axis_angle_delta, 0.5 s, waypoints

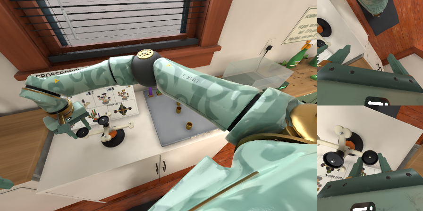R 529 60 136, 0 1 -100, -19 98 1, 44. L 352 240 262, 0 0 -100, -45 89 0, 110. Base. Head -37 48. Camera 154 -47 552, 54 -40 -74, -60 -80 0

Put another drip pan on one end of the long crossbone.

right position: 0.2 0.0 -2.0; rotation: 0.39 -0.92 0.02 0.4; gripper: 3.9
left position: 0.0 0.0 0.0
base: 0.0 0.0 0.0
head: 0.1 0.0
